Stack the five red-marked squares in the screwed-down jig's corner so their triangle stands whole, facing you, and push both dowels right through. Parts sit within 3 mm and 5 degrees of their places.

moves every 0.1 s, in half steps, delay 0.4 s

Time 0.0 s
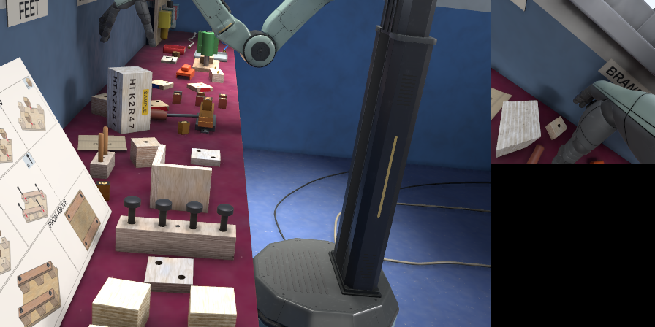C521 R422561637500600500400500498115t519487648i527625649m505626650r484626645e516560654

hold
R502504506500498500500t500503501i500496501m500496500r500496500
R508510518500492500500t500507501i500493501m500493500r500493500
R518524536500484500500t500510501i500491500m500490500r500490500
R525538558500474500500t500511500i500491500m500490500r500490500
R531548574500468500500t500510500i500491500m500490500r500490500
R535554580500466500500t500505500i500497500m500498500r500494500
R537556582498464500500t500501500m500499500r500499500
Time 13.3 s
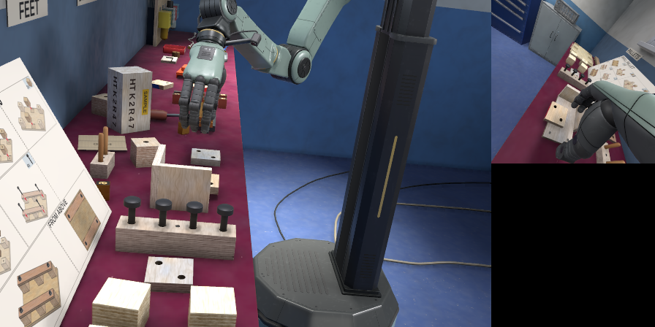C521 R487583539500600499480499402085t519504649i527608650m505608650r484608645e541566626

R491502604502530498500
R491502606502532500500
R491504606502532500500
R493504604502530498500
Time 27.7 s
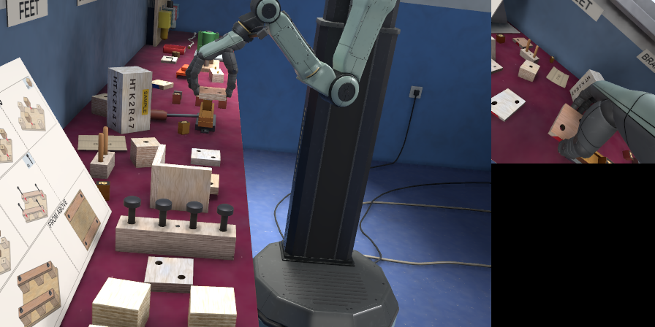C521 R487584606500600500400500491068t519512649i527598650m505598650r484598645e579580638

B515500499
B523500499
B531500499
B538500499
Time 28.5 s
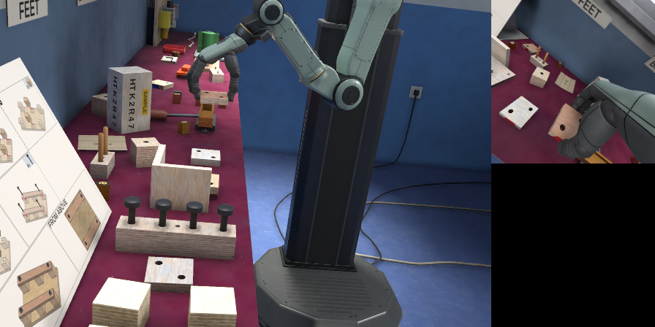C521 R488584591500600499401500490068t519512649i527598650m505598650r484598645e580580624

B559500499
B561500499
B560500499
B559500500
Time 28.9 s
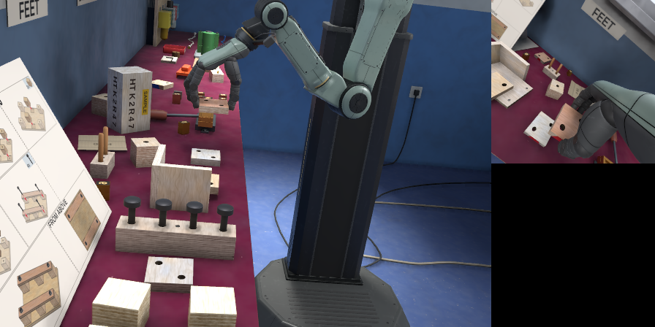C521 R489584567500600499400500490068t520512649i527598650m506598650r484598645e581580600

B557500500
B553500499
B548500499
B543500500
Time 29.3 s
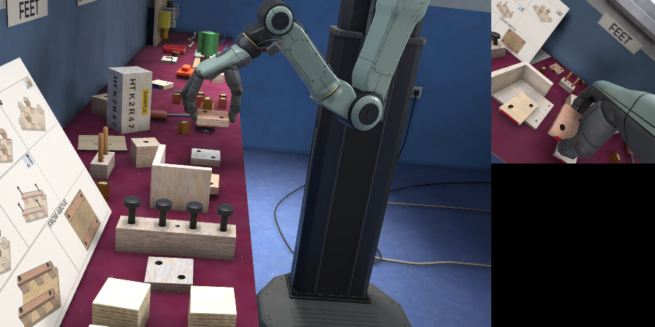C521 R490584537500600500400500490068t520512649i527598650m506598650r484598645e582580573

B537500500
B531500500
B523500500
B514500500
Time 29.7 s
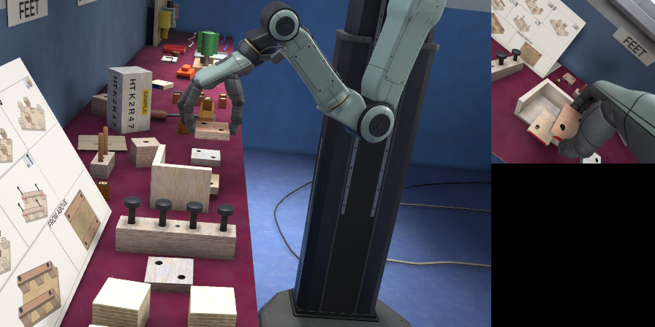C521 R491584518500600500400500490068t520512649i527598650m506598650r484598645e583580551

B506500500
hold
hold
hold
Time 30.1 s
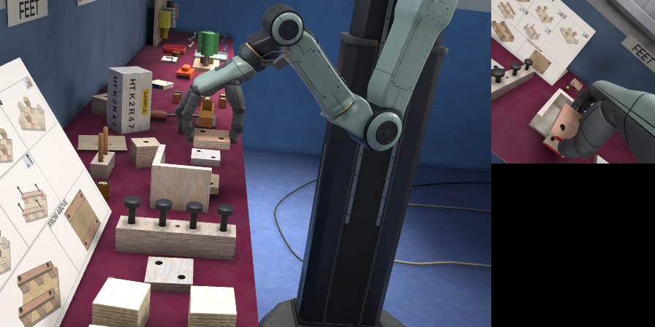C521 R491584507500600500400500490068t520512649i527598650m506598650r484598645e583580541

hold
hold
hold
R492502512500502500500
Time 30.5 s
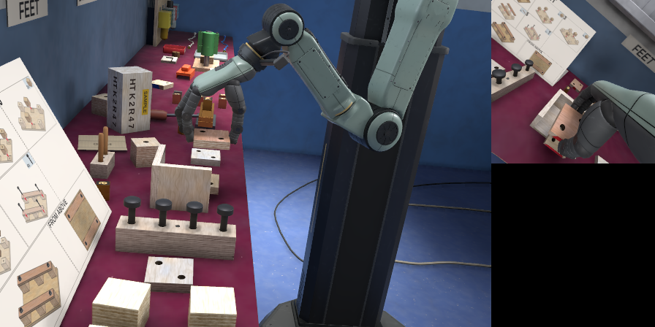C521 R491584508500600500400500490068t520512649i527598650m506598650r484598645e583580540

R486508522500506500500
R484532526500506500500
R484558524500506500500
R492574514
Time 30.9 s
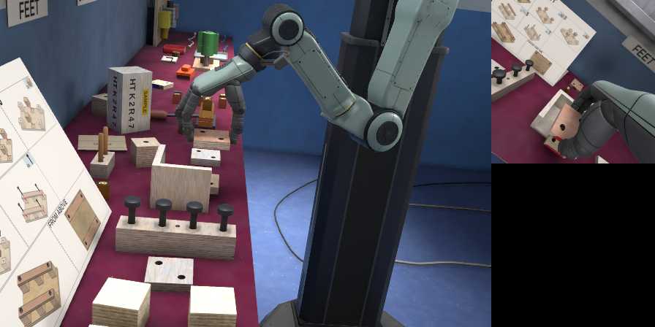C521 R491584508500600500400500491068t520512649i527598650m506598650r484598645e583580540

R500578504
R502564500
R500546500
R500532500
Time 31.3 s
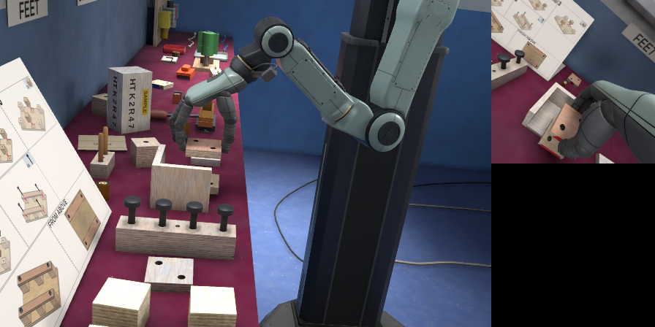C521 R487596513501600499400501495068t520512649i527598650m506598650r484598645e588581543

R502520500
hold
hold
hold
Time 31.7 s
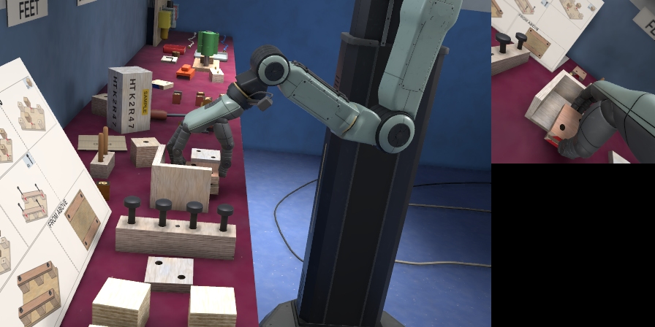C521 R487607513501600500400501495068t520512649i527598650m506598650r484598645e593581545

R500502500t500516499i500491499m500495499r500498500
Rt500505500i500497500m500498500r500499500
Rt500499500i500501500m500501500r500501500
hold
Ri500501500m500501500r500501500
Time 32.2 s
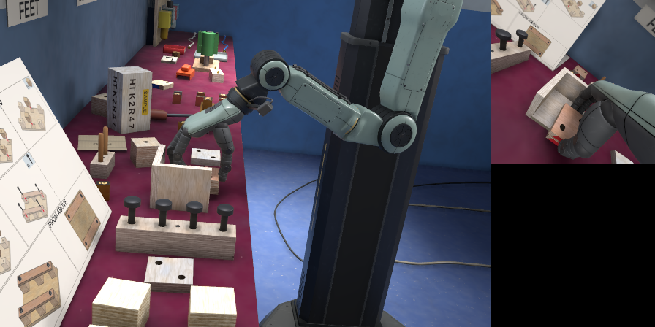C521 R488608513500600499400500495071t520509649i527599650m505599650r484599645e594581545

Rt500499500i500501500m500501500r500502500
Rt500498500i500503500m500503500r500504500
Rt500494500i500508500m500507500r500508500
Rm500508500r500508500
Rt500497500m500505500
R500498500
R498486500m500502500
R498468500
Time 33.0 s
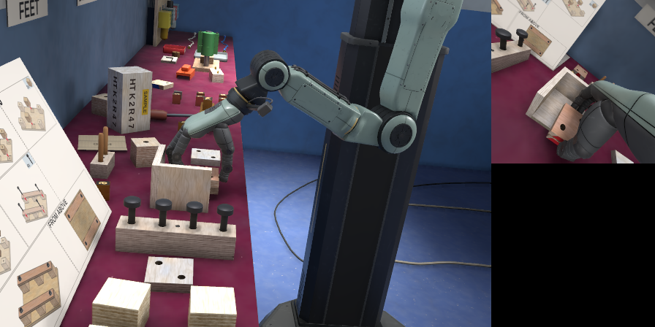C521 R488608513500600499400500495083t520504649i527607650m505606650r484607645e594581545

R498442500
R500420500
R500414508
R500424522
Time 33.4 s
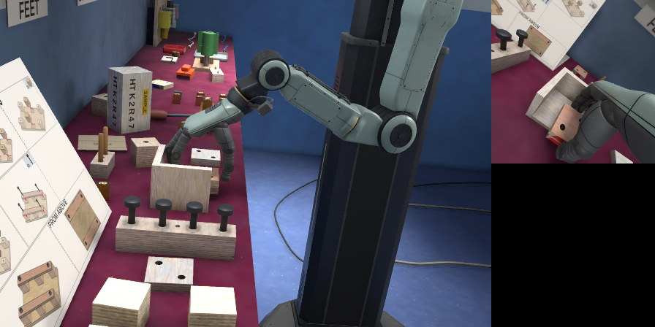C521 R488606513500600499400500495085t519504649i527608650m505608650r484609645e592581545

R499450550
R499476580
R499492598
R501498606
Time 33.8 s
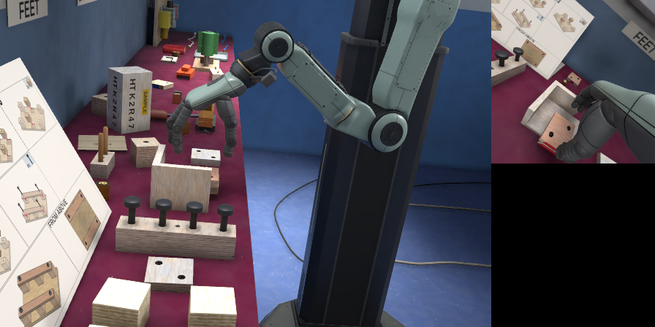C521 R487589515500600499400500495086t519504649i527608650m505609650r484609645e584580542

R501500608
R501502608
R501504602
R499510594
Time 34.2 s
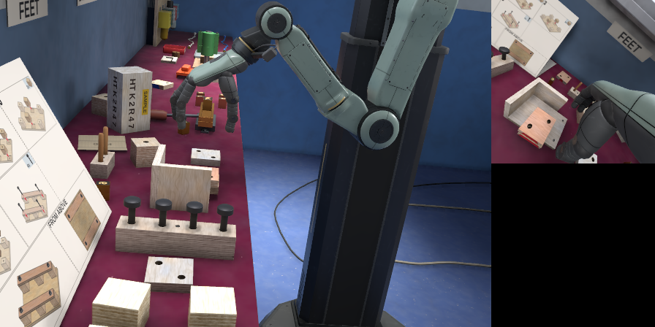C521 R487584533500600499400500495086t519504649i527608650m505609650r484609645e584580547

R499534570
R500558542
R502574516m500499500
R502578502
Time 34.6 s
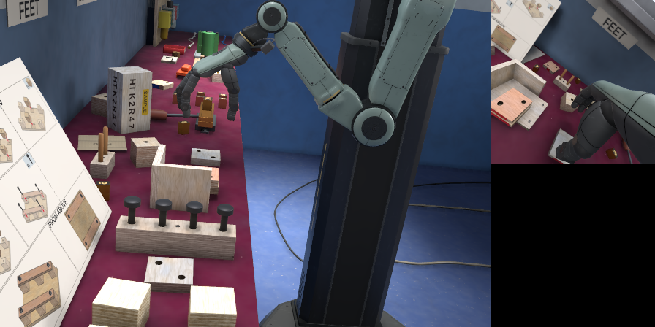C521 R487585556500600499400500495086t519504649i527608650m505609650r484609645e584580552

R500568498
R500550498
R500528500
R500512500
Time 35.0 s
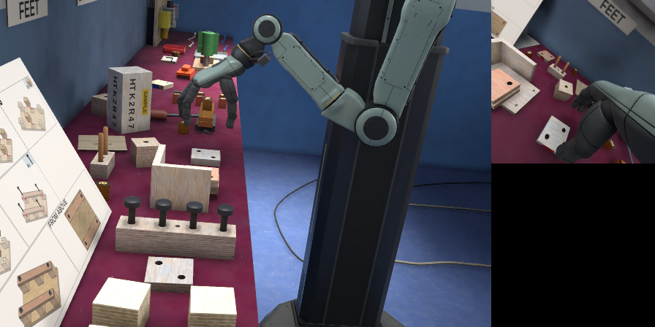C521 R488598564501600499400501495085t519504649i527608650m505608650r484609645e591581551

hold
hold
hold
R502508500
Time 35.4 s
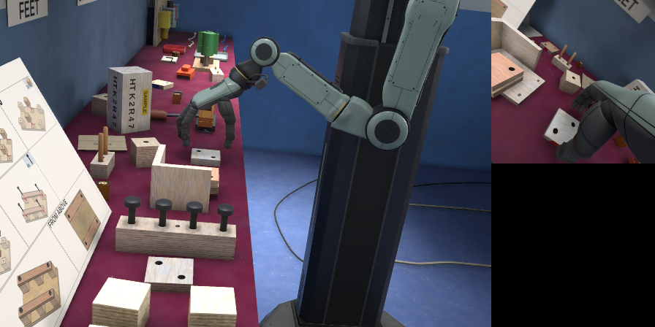C521 R487607565501600499400501495085t519504649i527608650m505608650r484609645e594582551

R502518500
R502528500
R500532500
R500526500
R500518498
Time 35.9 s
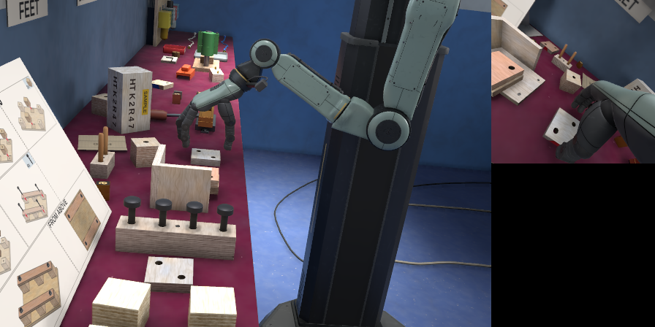C521 R488609564500600499400500495085t519504649i527608650m505608650r484609645e595582550

hold
R500502500
R500502500500498500500
Rm500501500
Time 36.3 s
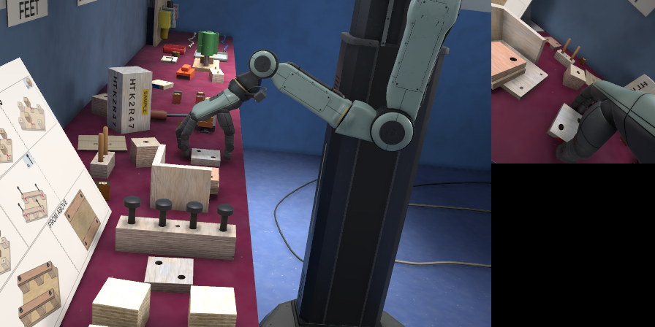C521 R488615564500600499400500495085t519504649i527608650m505608650r484609645e597582550

hold
Rt500501500i500499500m500498500r500498500
Rt500504500i500495500m500495500r500495500
Rt500508500i500492500m500491500r500491500
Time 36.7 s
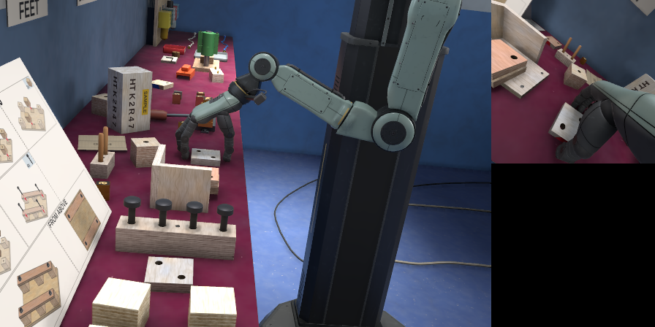C521 R488615564500600500400500494085t519504649i527608650m505608650r484609645e597582550

Rt500510500i500490500m500489500r500490500
Rt500509500i500495500m500495500r500495500
Rt500499500i500500499m500501500r500496500
Rt500507500i500497500m500499500r500499500
Rt500515499i500492500m500496500r500498500
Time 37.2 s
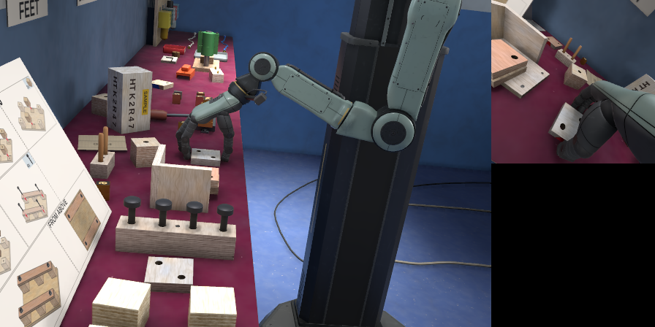C521 R487615564500600500400500494071t520510649i527600650m505600650r484600645e597582550

R500498500t500521498i500489499m500494499r500498500
R500492500i500489499
R500478500t500521498i500487499m500492499
R500456502r501497500
R500438502
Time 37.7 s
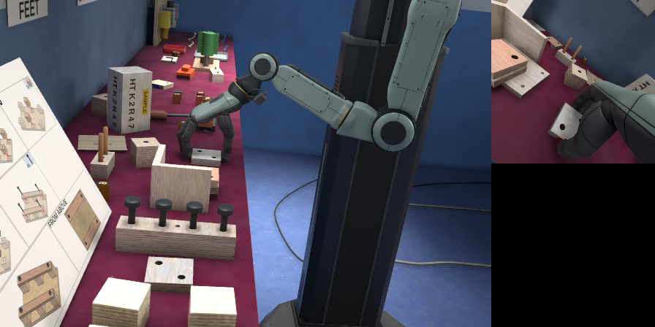C521 R488615564500600500400500494068t520512649i527599650m505599650r483599645e597582550

R500424500
R498416500
R500420500
R500430500
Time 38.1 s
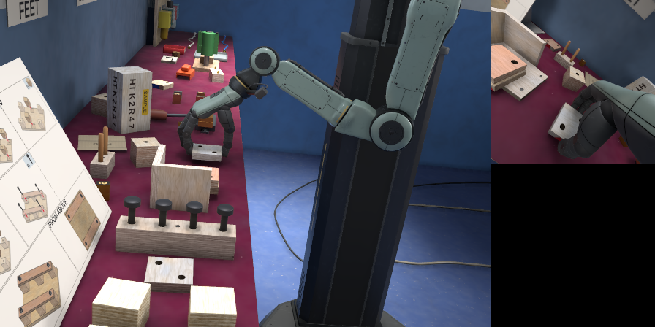C521 R488609564500600500400500494068t520512649i527598650m505599650r484598646e595582550

R498448500
R500464500
R500480500
R500490500
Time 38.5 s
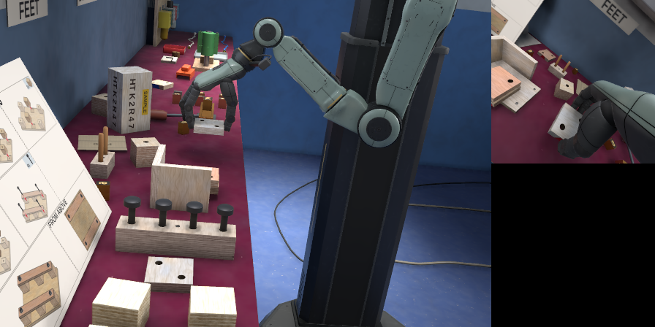C521 R488591564500600500400500494068t520512649i527598650m505598650r484598646e586580553

hold
hold
hold
R498500488
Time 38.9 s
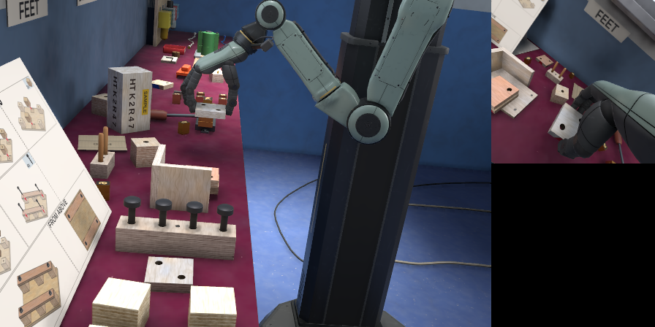C521 R488584564500600500400500494068t520512649i527598650m505598650r484598646e583580554

R498500470
R501500444
R501498422
R499498408
R499500400500502500500
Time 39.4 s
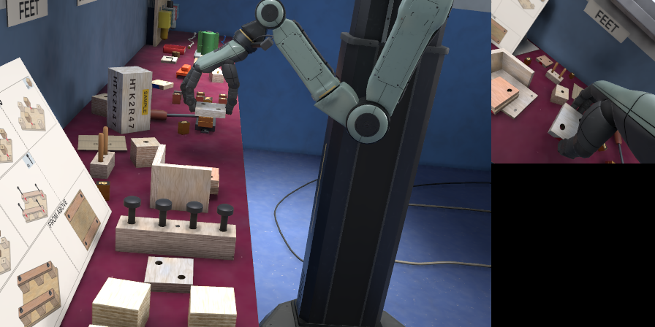C521 R487584563500600499400500494068t520512649i527598650m505598650r484598646e583580553

R499500396
R499500396
R499500400
R499506406
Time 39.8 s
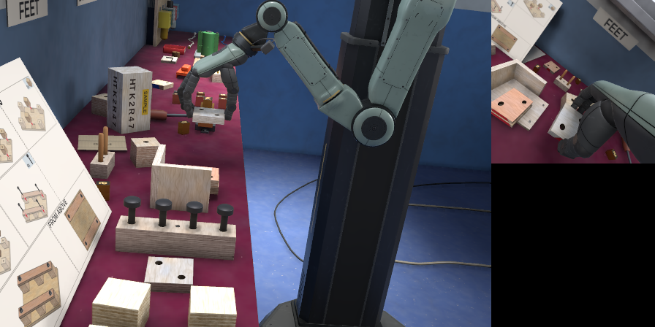C521 R487584545500600500400500495068t520512649i527598650m505598650r484598646e584580548

R499526426
R499546450
R500560476
R500566494
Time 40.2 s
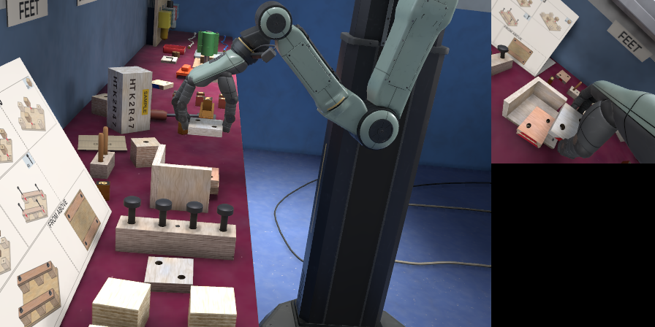C521 R487585519500600501400500495068t520512649i527598650m505598650r484598646e582580543

R502556502
R500538502
R500524502
R500516502
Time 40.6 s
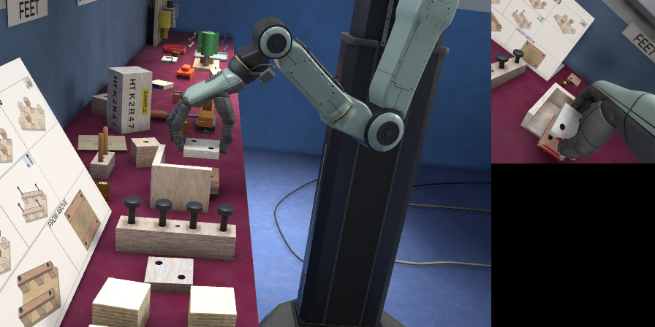C521 R487595512501600500400501495068t520512649i527598650m505598650r484598646e588581543

hold
hold
R500502500t499516499i500491500m501495500r500498500
Rt500506500i500497500m500498500r500499500
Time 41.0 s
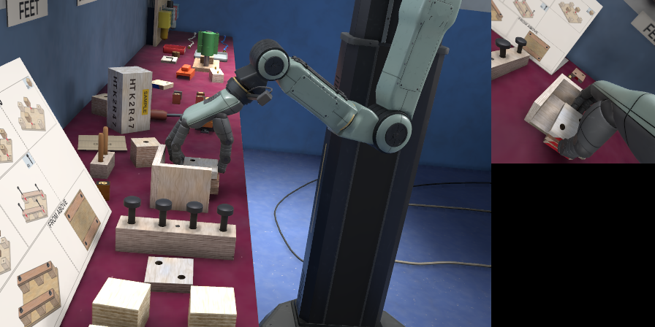C521 R487603512500600500400500495068t520512649i527598650m505598650r484598646e591581544

Rt500499500i500501500m499500500r500501500
Rm500501500
Ri500501500r500501500
Rt500499500i500501500m500501500r500502500
Rt500497500i500503500m500503500r500504500
